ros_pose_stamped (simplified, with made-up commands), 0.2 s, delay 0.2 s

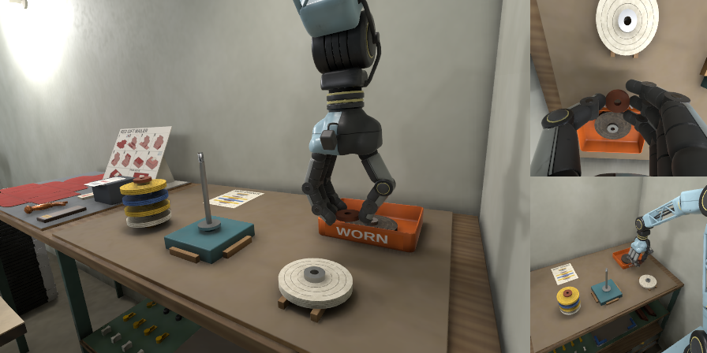R 703 -170 99, 1 -1 -100, 2 100 0, 39, tips 0 -34 175, 30 20 176, 0 28 179, -30 20 176. Base. Camera 230 -311 278, 81 54 -22, 54 -84 -7
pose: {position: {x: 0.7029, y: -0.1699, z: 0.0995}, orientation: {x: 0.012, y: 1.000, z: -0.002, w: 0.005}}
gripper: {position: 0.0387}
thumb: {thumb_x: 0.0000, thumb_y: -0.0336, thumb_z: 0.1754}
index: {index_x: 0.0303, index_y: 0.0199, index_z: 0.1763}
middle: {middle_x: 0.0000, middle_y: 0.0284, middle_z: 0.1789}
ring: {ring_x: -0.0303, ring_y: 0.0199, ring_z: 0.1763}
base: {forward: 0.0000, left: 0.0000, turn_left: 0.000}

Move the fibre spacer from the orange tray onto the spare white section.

pose: {position: {x: 0.6035, y: -0.1595, z: 0.0985}, orientation: {x: 0.008, y: 1.000, z: -0.001, w: -0.001}}
gripper: {position: 0.0242}
thumb: {thumb_x: 0.0000, thumb_y: -0.0259, thumb_z: 0.1735}
index: {index_x: 0.0303, index_y: 0.0203, index_z: 0.1766}
middle: {middle_x: 0.0000, middle_y: 0.0180, middle_z: 0.1766}
ring: {ring_x: -0.0303, ring_y: 0.0202, ring_z: 0.1766}
base: {forward: -0.0001, left: 0.0000, turn_left: 0.000}
